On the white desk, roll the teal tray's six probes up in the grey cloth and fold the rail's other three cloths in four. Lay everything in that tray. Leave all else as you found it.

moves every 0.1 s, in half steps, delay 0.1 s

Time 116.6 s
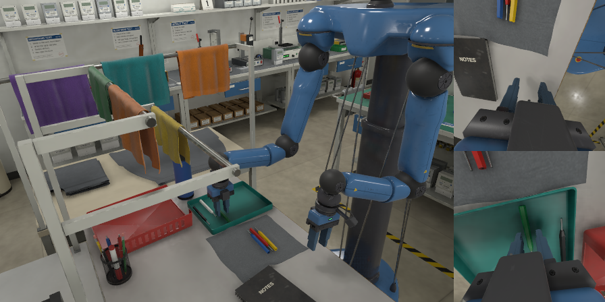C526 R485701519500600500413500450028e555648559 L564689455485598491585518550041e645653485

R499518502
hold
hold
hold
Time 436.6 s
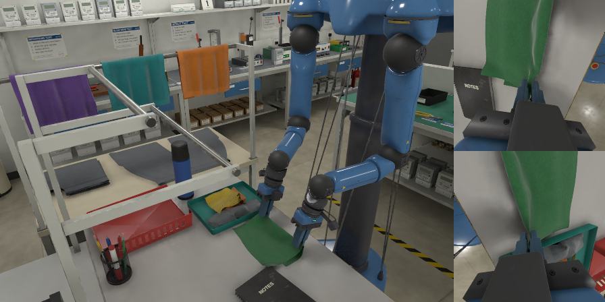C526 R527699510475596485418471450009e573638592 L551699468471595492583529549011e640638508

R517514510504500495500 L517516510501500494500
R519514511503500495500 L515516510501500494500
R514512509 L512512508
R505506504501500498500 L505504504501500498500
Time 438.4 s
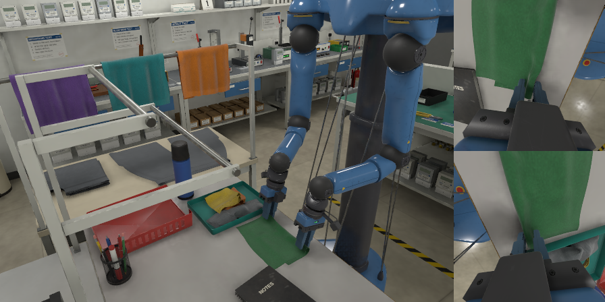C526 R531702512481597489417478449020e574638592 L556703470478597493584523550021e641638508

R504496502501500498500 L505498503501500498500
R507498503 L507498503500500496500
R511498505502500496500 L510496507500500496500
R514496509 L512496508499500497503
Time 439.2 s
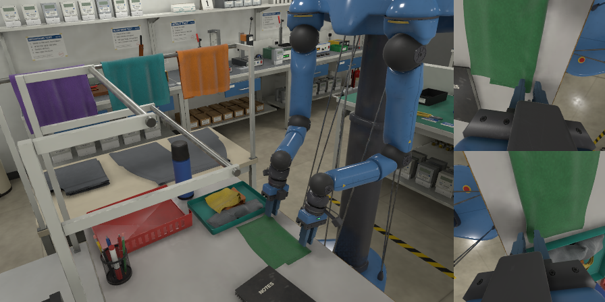C526 R534701514484598491416481449020e574639593 L559701472482598493584519550022e642638509

R498474499503500495500 L497474501500500496500
R496468498503502495506 L496470500501498494500
R496470498502502496500 L494470499499498493500
R495474496502500496500 L494474499499500493500
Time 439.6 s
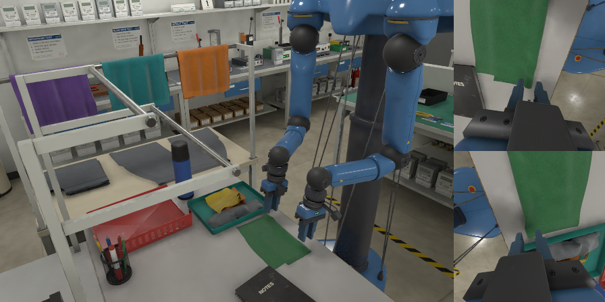C526 R533695514487599492415485449026e573638592 L558695473486599493585515551025e641638508

R492482494504500495500 L491482500503500495500
R487486494504500495500 L484486497504500497503
R481490489502500496500 L477490491502500496500
R474492485502500496500 L475490488503500495500
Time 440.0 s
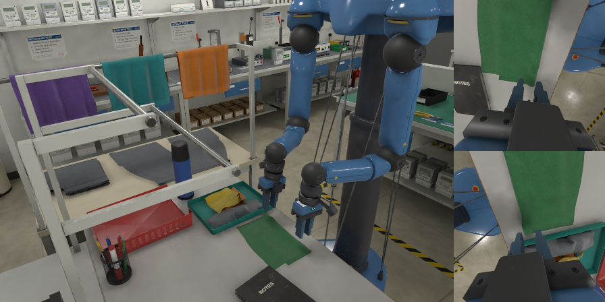C526 R531691512490599495415489449026e572638588 L556691472490599494585512551025e636638506

R470492484503500495500 L468492487503500495500
R467492480503500495500 L463492485503500495500
R466492479504500495500 L463494485503500495500
R465494481504500495500 L464494483504500495500
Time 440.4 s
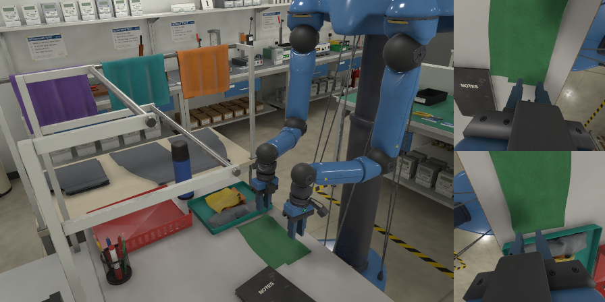C526 R524690508494600497414493449026e567637582 L548690469494600496586507551028e627639502

R468496483502500496500 L467496485504500495500
R472498484502500496500 L469496485502500496500
R476500486503500495500 L472500489502500496500
R476502486503500495500 L474502490502500496500
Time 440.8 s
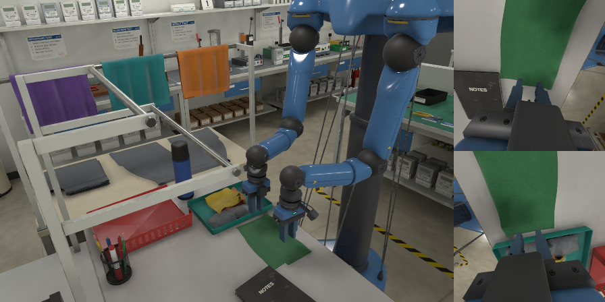C526 R518689505497600499414497449026e562635574 L541689466497600498586503551028e617638498

R477506487502500496500 L476506491502500496500
R479510488504500497500 L476510491503500495500
R479512488504500497500 L477512491
R477514487502500496500 L478514490502500496500
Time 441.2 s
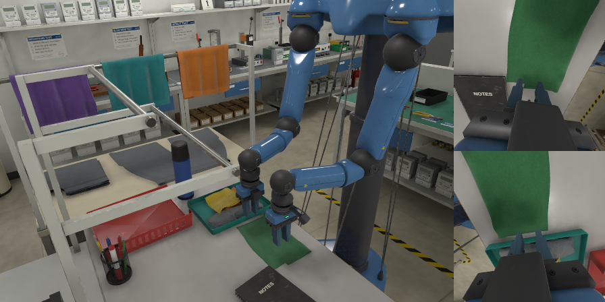C526 R513691502500600501414501449026e557632569 L536691463501600500586499551028e610636495

R478518490502500496500 L478518490504500497500
R480520491502500496500 L477520491504500497500
R483522490502500496500 L481522493503500495500
R485522490502500496500 L481522493
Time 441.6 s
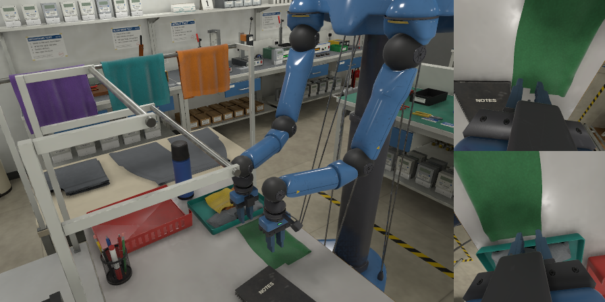C526 R508695499504600503414505449026e552629563 L531695461504600502586495551028e603634492

R489514495 L489514495501500498500
R496504500501500498500
L500498500
R502498501
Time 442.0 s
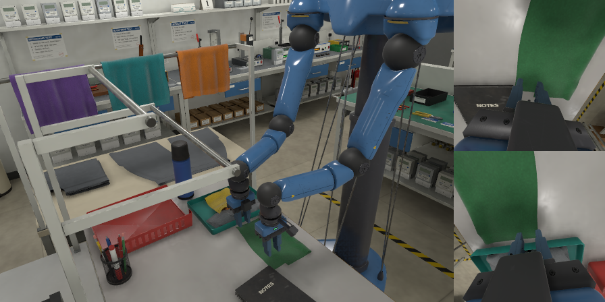C526 R506698498506600504414507449026e549627560 L529698460506600503586493551028e599632490

hold
hold
R498506499499500502503 L496506500
R497512496 L494512499
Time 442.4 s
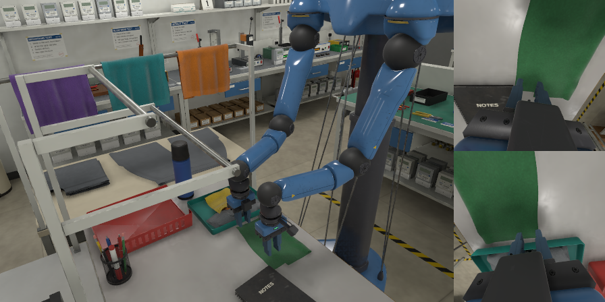C526 R506698498505600504414507449026e549627560 L529698461506600503586494551028e599632490

R497514496 L493512497
R495512496 L493512497
R495512497 L492514498
R495512497 L492512498
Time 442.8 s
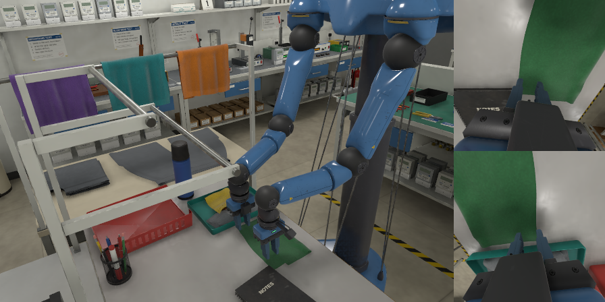C526 R505701498505600504414506449029e549626559 L527701460506600503586494551028e597631489

R496514498 L491512496
R497514496 L493514497
R497512496 L492512498
R497512496 L492510498
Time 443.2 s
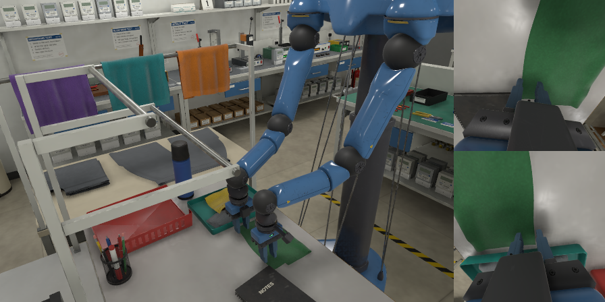C526 R504704497505600504414506449029e547625558 L525704459506600503586494551028e595630488

L496508498
R498500499498500499500
hold
R502500501 L500498500
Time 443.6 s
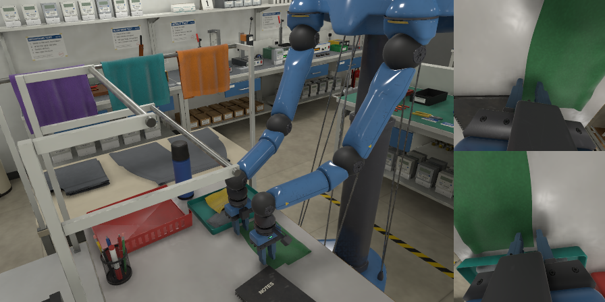C526 R504705496505600503414506449029e546624557 L525705459506600503586494551028e593629488

R502500501
hold
R500500500
R500502500
R500504500 L500502500
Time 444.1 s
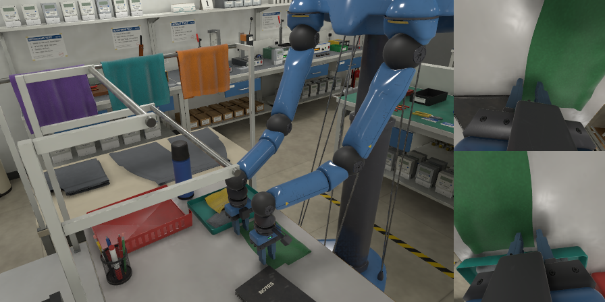C526 R504706497505600503414506449029e546624557 L525705459506600503586494551028e593629488

R502506501
R502506501
L500500500
R502504501500500500496 L500502500500500500497
